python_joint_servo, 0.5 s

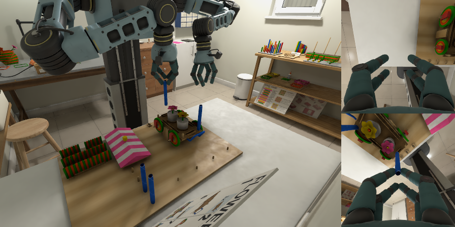R joints 55 26 -65 117 -104 101 38, 328 -12 220, -18 18 -97, -71 -70 1, 6, tips 19 -11 131, 19 11 132, -19 8 131, -19 -5 131. L joints 61 69 -88 142 -125 80 -15, 325 200 161, 17 -1 -99, -1 -100 0, 38, tips 19 27 131, 19 -27 131, -19 -27 131, -19 27 131. Torso joints 797. Base. Camera 829 -360 429, -69 51 -51, 59 80 0
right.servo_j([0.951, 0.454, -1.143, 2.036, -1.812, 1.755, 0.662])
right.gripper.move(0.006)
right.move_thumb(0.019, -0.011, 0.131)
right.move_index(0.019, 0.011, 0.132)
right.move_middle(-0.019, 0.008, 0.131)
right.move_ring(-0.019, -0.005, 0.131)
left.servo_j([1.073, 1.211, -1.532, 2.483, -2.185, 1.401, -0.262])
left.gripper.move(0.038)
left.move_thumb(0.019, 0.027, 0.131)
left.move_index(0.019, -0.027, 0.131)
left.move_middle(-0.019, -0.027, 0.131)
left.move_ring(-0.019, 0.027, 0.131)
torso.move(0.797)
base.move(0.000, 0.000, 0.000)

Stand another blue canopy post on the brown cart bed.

right.servo_j([0.932, 0.329, -1.233, 1.944, -1.906, 1.691, 0.696])
right.gripper.move(0.000)
right.move_thumb(0.018, -0.006, 0.130)
right.move_index(0.021, 0.003, 0.129)
right.move_middle(-0.019, 0.004, 0.129)
right.move_ring(-0.019, -0.001, 0.129)
left.servo_j([1.073, 1.213, -1.532, 2.484, -2.185, 1.399, -0.263])
left.move_thumb(0.019, 0.026, 0.131)
left.move_middle(-0.019, -0.026, 0.131)
